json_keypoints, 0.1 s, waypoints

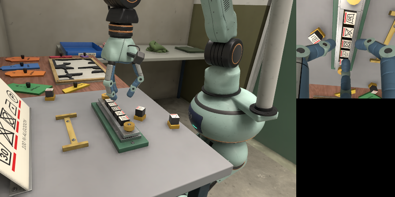R 405 245 109, -1 0 -100, 99 -10 -1, 39, tips 0 -28 147, 24 13 147, -24 14 147. Base. Camera 443 774 323, -20 -90 -39, -98 19 8
{"arm": {"points": [406.1, 244.2, 229.3, 375.7, 247.6, 109.6, 434.5, 241.7, 109.1], "thumb": [0.0, -27.9, 146.8], "index": [23.8, 13.3, 146.7], "middle": [-23.5, 14.2, 146.5]}, "base": [0.0, 0.0, 0.000]}

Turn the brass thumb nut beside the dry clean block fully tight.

{"arm": {"points": [413.1, 222.5, 229.3, 383.4, 213.9, 109.6, 440.7, 231.2, 109.1], "thumb": [0.0, -27.6, 145.9], "index": [24.4, 13.4, 146.8], "middle": [-23.7, 14.6, 146.5]}, "base": [0.0, 0.8, 0.000]}
